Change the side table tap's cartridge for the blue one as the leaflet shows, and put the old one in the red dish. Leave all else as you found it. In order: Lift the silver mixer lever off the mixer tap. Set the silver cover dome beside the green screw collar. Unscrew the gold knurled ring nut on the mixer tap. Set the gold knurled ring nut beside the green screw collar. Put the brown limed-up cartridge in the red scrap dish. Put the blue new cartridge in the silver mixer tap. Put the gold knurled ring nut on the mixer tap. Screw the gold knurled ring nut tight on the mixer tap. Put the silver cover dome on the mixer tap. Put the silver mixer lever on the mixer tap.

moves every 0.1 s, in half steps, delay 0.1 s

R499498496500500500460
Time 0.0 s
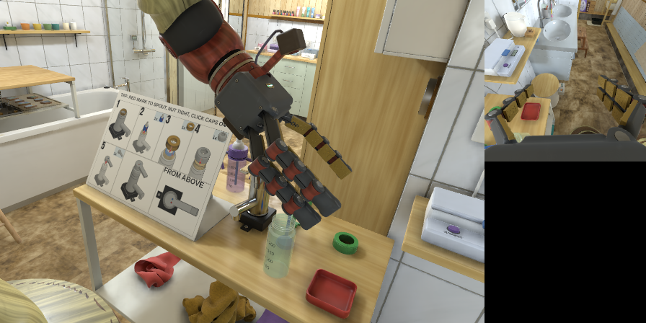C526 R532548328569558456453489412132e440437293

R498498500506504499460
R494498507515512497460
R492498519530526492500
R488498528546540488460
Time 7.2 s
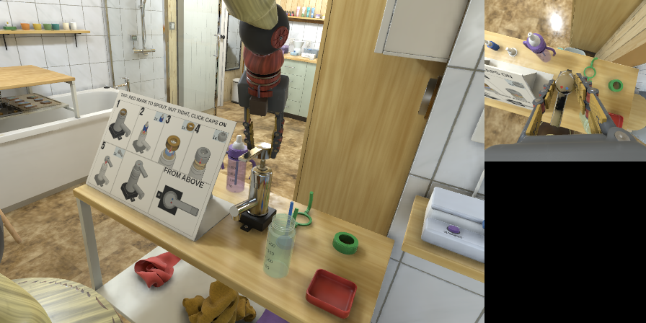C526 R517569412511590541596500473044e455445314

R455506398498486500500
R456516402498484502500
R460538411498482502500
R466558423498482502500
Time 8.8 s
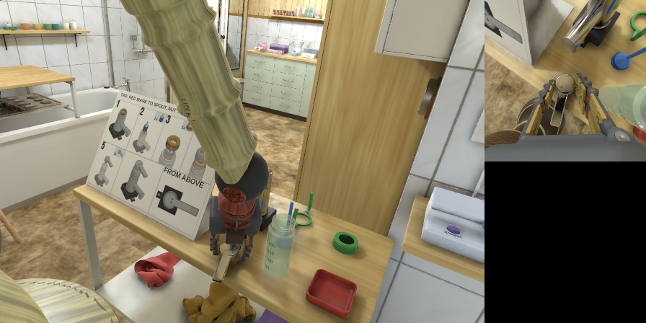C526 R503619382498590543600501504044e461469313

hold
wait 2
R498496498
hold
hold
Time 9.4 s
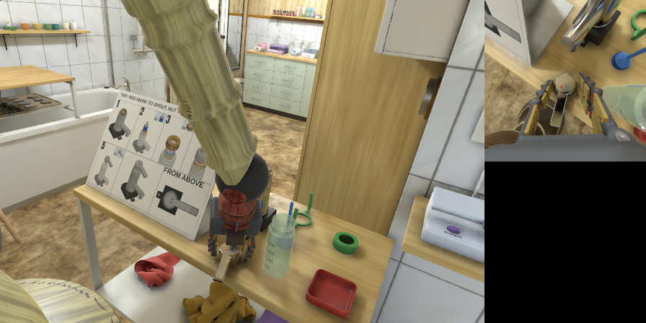C526 R503620382498590543600501504055e461470313

hold
hold
R499494496
hold
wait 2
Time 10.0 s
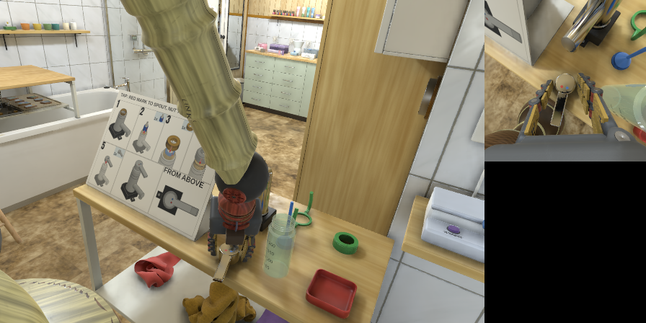C526 R502620382498590543600501504055e461469313

R500482498500500500507
R500464498500500500516
R500434498500502500500e473466476
R500412500500506500500
R506394511500512500500
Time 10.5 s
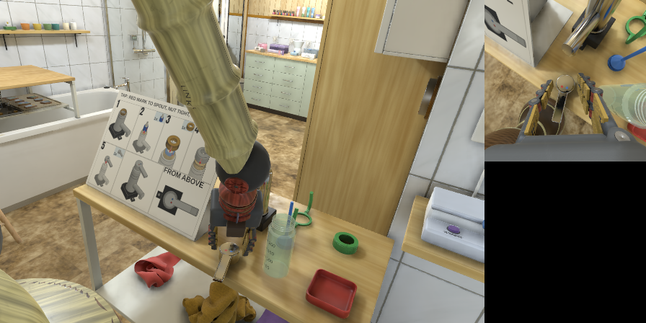C526 R503611382498590543600500503058e456463308

R511392525500516500500
R521400544498518502500
R528412559498520502500
R536430578500522502500
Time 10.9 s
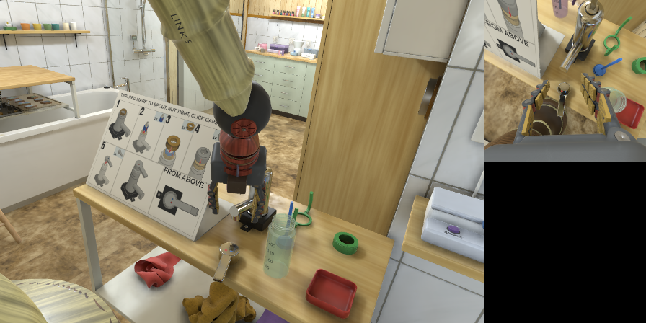C526 R506590388504591542600500492071e453450307

R540444589502522500500
R541458593502520500500
R541466593502518500500
R539480584502514500500
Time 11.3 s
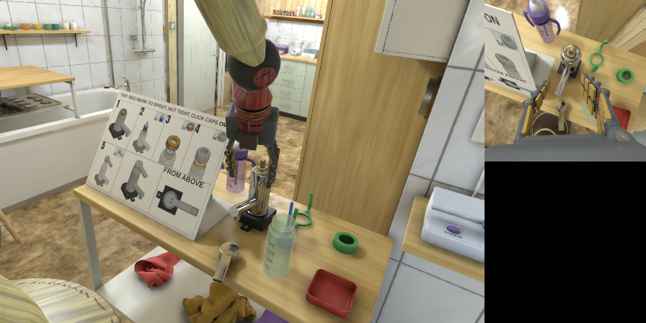C526 R513581404509591541598500478071e457448315

R532494570502512498500
R518520541
R507538516
R498542498
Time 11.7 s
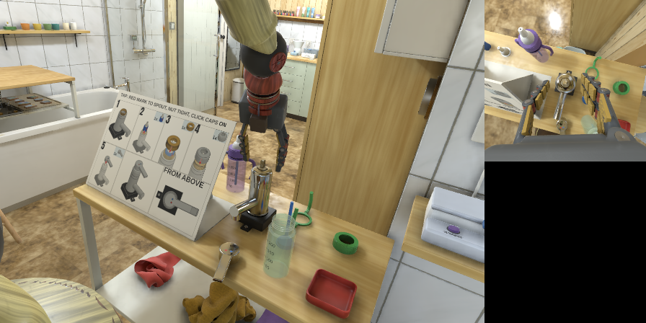C526 R520582420512591540595500470071e464451327

R499530494
R499514496
hold
hold
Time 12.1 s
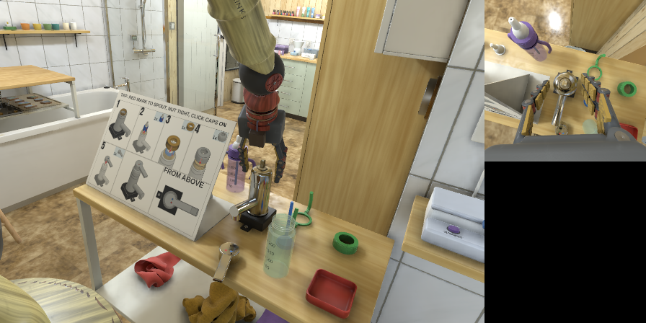C526 R520588420513590541595500470071e466453329

R499496496500500500472
hold
hold
hold
hold
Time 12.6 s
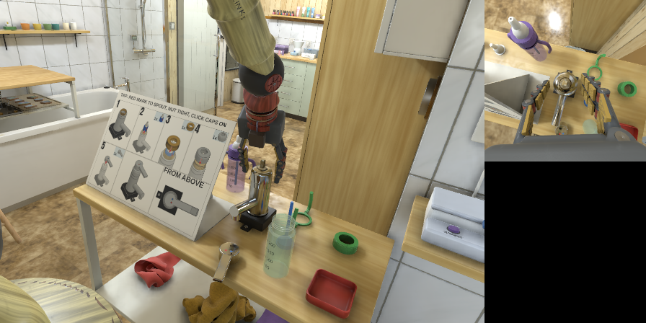C526 R520588420513590541595500470066e466453329

hold
hold
hold
hold
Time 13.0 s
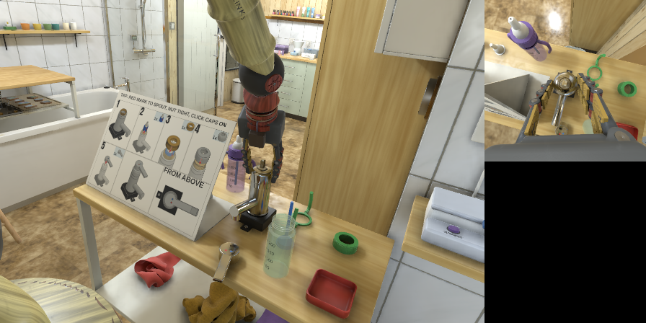C526 R520588420513590541595500470053e466453329

hold
hold
hold
R500488498
R498478498
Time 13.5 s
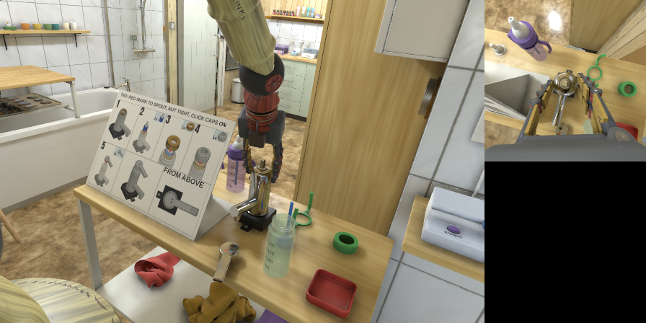C526 R520588420513591541595500470053e466453329

R499458496
R499444496
R503428497
R509424496500498500500
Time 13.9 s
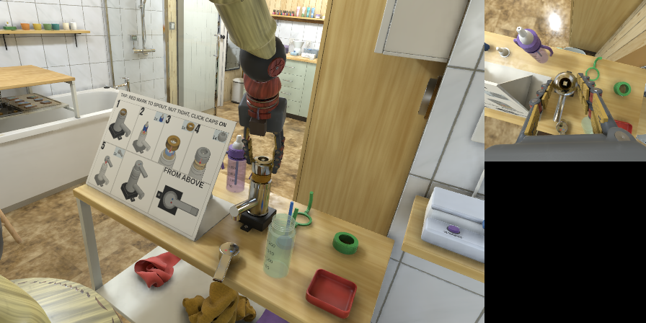C526 R520580420513590541595500470053e463450326

R537450492500490502500
R568486490498484502500
R594520490498476502500
R603536488498472500500
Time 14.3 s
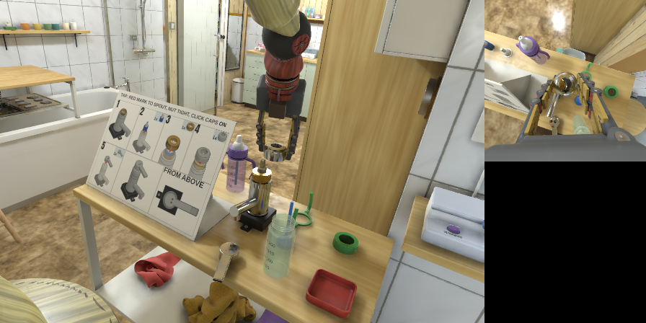C526 R529572418509591541598501478053e465448324

R602546486498466498500
R598548485500464498500
R594554484500464498500
R591560485502464498500
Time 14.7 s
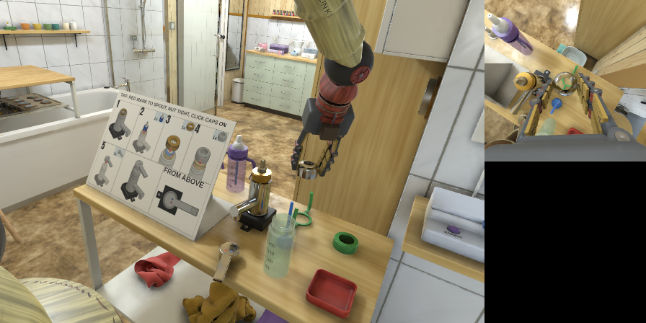C526 R553584416497591540600501506053e487461332

R585570488502464498500
R574580488502466498500
R557590490504470499500
R543596493504474499500
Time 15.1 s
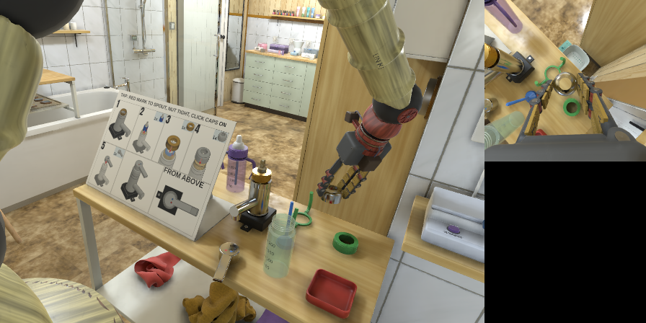C526 R568601414486591540595501530053e505478337

R522590495502484498500
R507574497503492497500
R498548498
R497528497500500498510
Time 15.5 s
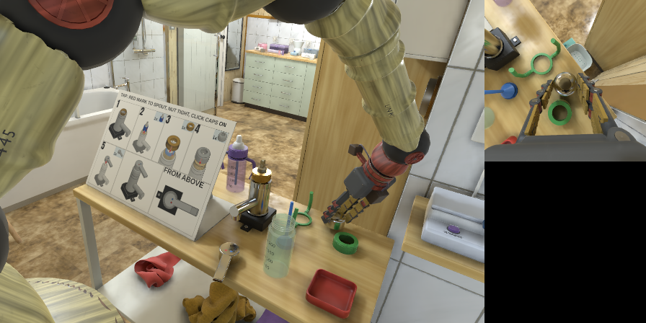C526 R572617414483590540592500538053e512488340

R498512498
hold
R500498498
hold
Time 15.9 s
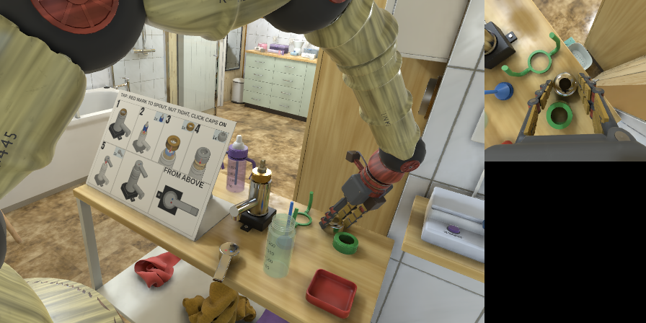C526 R571620414483590540592500538061e513490341

hold
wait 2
R498482498500500500508
R498464498
R495434497498502500500
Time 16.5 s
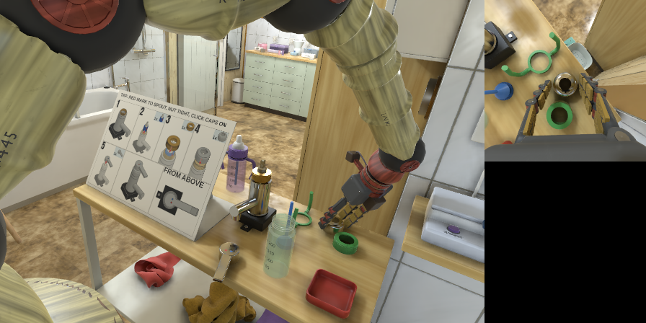C526 R571619414483590539592500538063e513490341

R486416497494506501500
R469402501489514502496e458450497
R448404505483520502500
R431410505479524503500
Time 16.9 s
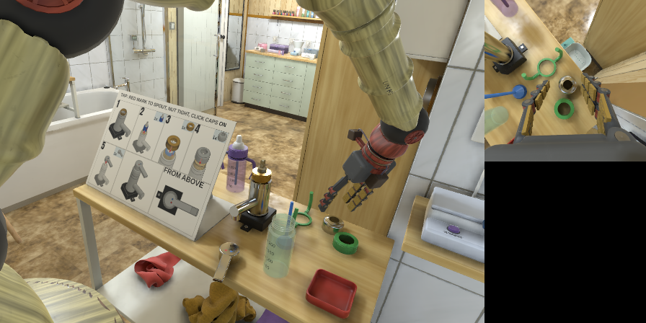C526 R567602414486592536595502532071e503476338

R426416508479526503500
R422424509477528501500
R420430509477530501500
R416432508477530501500
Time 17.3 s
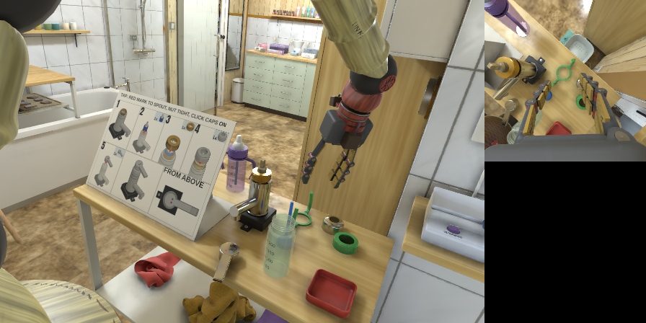C526 R552586416491597524599506512063e488464338

R414434508478530499500
R408440510478530497500
R405450512478530497500
R410478511482526498500
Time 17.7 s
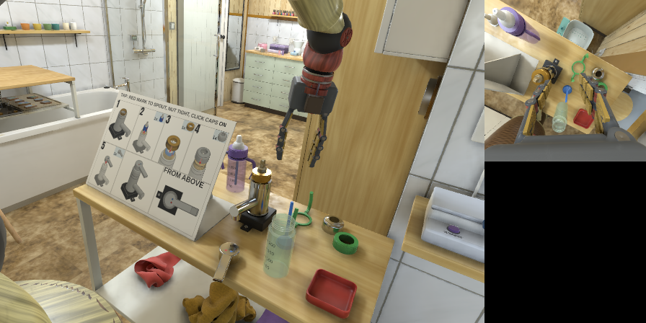C526 R534573419496599510599505489063e475456338

R422508509486520497500
R448540505490516498500
R475552501492512498500
R493548496
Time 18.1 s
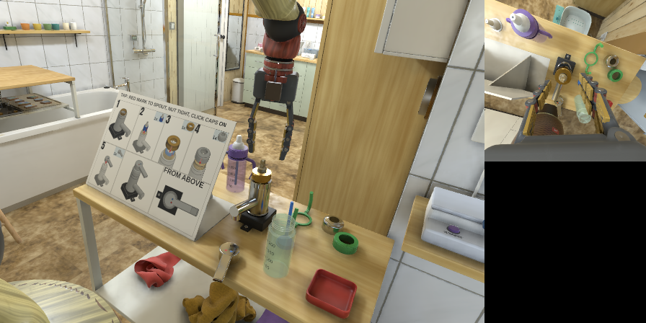C526 R521577421500600501597500475063e471457342

R498530498
R497512497
hold
hold
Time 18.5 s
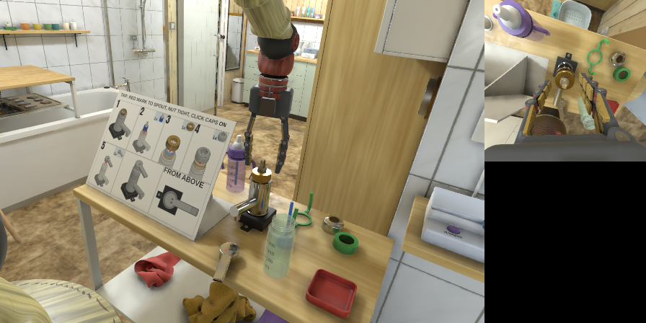C526 R521583421500600500596500474063e471459344

hold
R500510498500502500500
R500522498500504500500
R498530498500504500500
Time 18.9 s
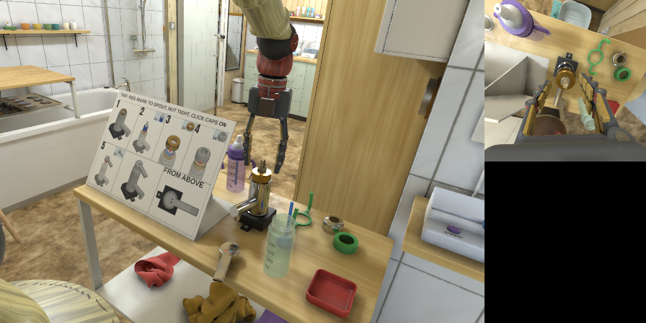C526 R520585421500600500596500473063e472460345

R498524498500504500500
R497514495
hold
hold
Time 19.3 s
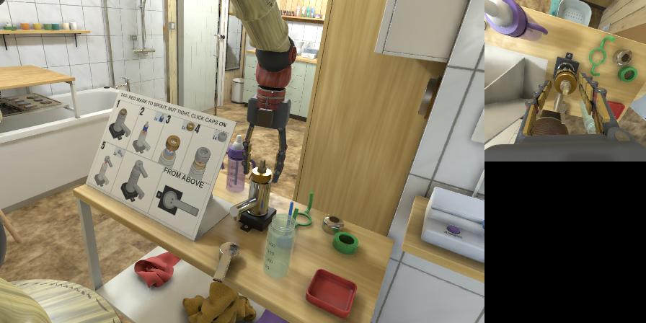C526 R520590421500600500596500471063e473461346

R500496498502500500474
hold
hold
hold
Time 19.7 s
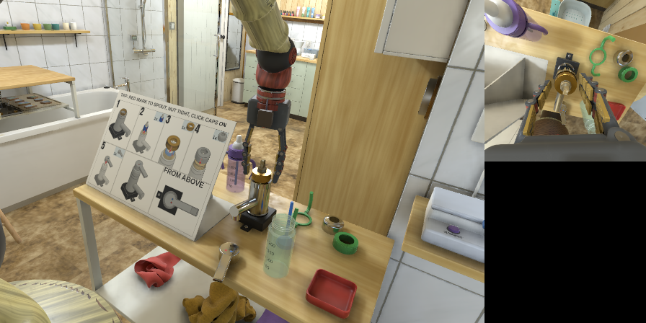C526 R520590421499600500596501471063e473461346

hold
hold
hold
hold
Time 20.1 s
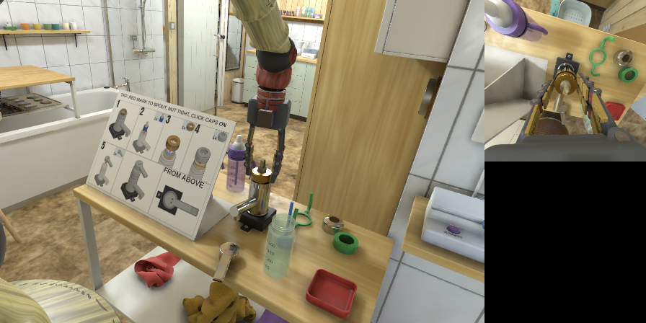C526 R520590421500600500596501471048e473461346

hold
hold
hold
hold
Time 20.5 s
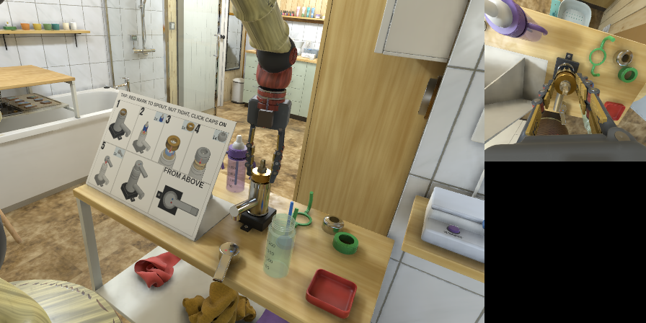C526 R520590421499600500596501471046e473461346

R498496498500456500500
R498496498500412498500
R498496498500388498500
R498496498500388498500
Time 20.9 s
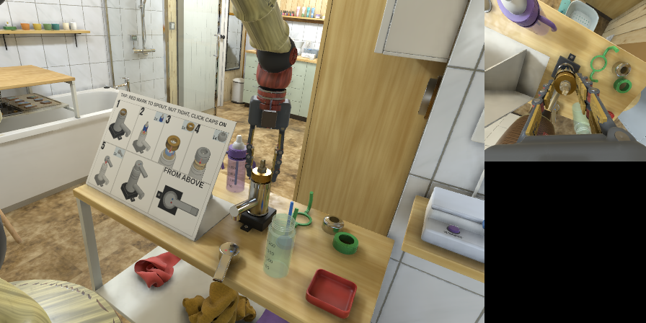C526 R520590421499600500600501510046e473461346

R498496498500386498500
R498496498500386498500
R498496498502388498500
R498496498502388498500
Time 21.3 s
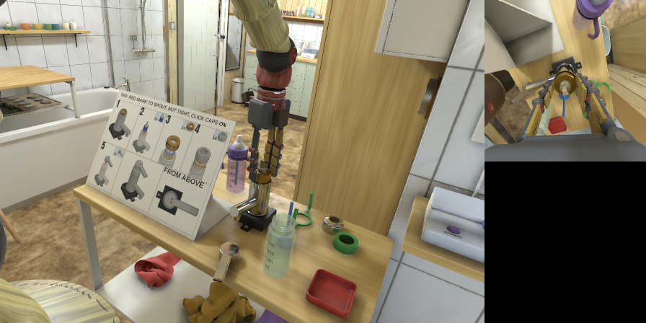C526 R520589421499600499569501572046e473461346

R498496498502388500500
R498496498502386500500
R498496498502388500500
R498496498502388500500
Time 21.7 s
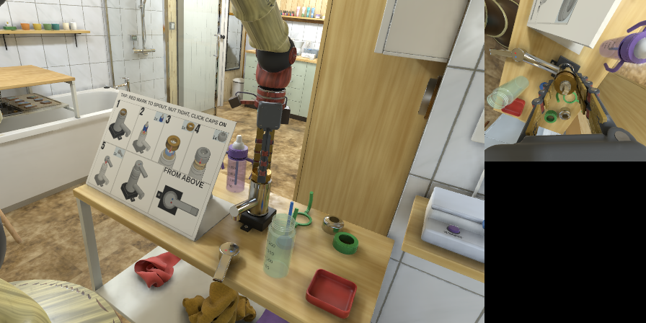C526 R520589421500600499496501600046e473461346

R498496498502388500500
R498496498502386500500
R498496500502386500500
R498496500502388500500
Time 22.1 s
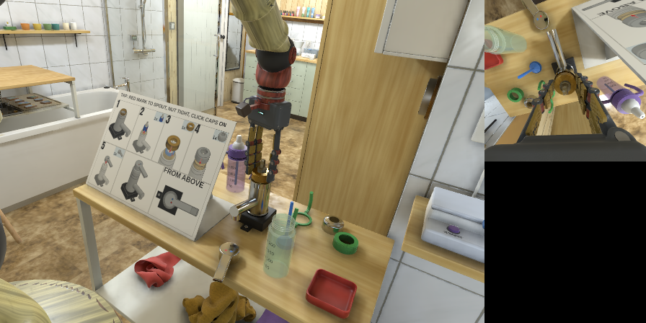C526 R520589421500600499419500559046e473461346

R498496500502388500500
R498496500502388500500
R496496499502388500500
R496496499502388500500
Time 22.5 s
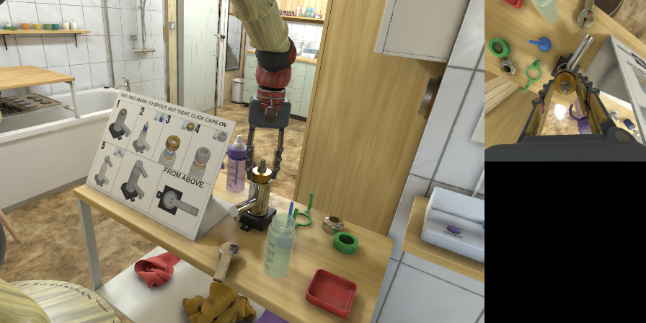C526 R520589421500600500401500483046e473461346

R497496497502386500500
R497496497502386500500
R497496497500388500500
R497496497500388500500
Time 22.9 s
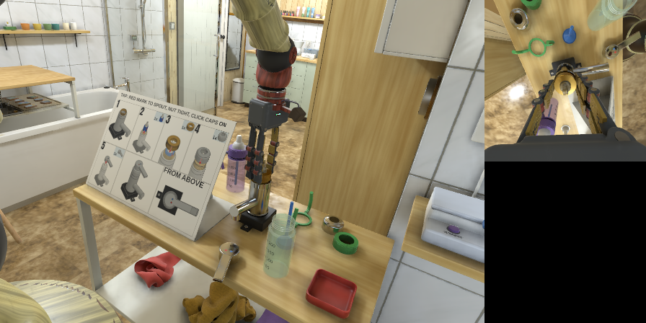C526 R521589421500600500444500417046e473461346

R497496497500388500500
R497496497500386500500
R497496497500386500500
R497496497500392500512
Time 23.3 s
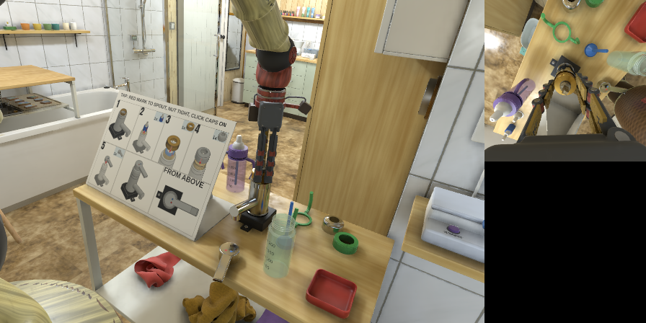C526 R521589421500600500511500401046e473461346

R497496497500420500500
R497496497500450500500
R497496497500476500500
hold
